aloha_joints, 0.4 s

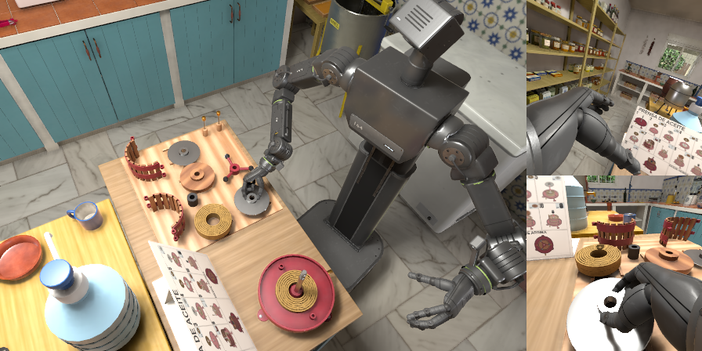R joints -13 49 -31 121 -16 -49 121, 413 -220 852, 42 48 -77, 75 -66 0, 18, tips 12 18 104, 12 61 105, 6 37 56, -8 34 50, -17 33 46. L joints -1 53 31 125 71 -61 64, 486 344 1217, 49 -73 -49, -86 -49 -12, 81, tips 13 10 103, 18 -89 104, 3 -89 105, -11 -90 102, -24 -88 86. Torso joints 806. Base. Camera 913 269 1960, -44 -39 -81, -73 68 6
[-0.011, 0.920, 0.545, 2.181, 1.233, -1.064, 1.123, 1.00, 0.013, 0.010, 0.103, 0.018, -0.089, 0.104, 0.003, -0.089, 0.105, -0.011, -0.090, 0.102, -0.024, -0.088, 0.086, -0.235, 0.862, -0.550, 2.120, -0.288, -0.863, 2.114, 0.23, 0.012, 0.018, 0.104, 0.012, 0.061, 0.105, 0.006, 0.037, 0.056, -0.008, 0.034, 0.050, -0.017, 0.033, 0.046, 0.806, 0.000, 0.000, 0.000]

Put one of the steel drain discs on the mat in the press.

[-0.011, 0.920, 0.546, 2.180, 1.234, -1.064, 1.122, 1.00, 0.013, 0.010, 0.103, 0.018, -0.089, 0.104, 0.003, -0.089, 0.105, -0.011, -0.090, 0.102, -0.024, -0.088, 0.086, 0.009, 0.866, -0.629, 2.308, -0.023, -1.068, 1.894, 0.04, 0.019, 0.059, 0.084, 0.021, 0.018, 0.081, 0.006, 0.037, 0.054, -0.008, 0.034, 0.048, -0.017, 0.033, 0.044, 0.806, 0.000, 0.000, 0.000]
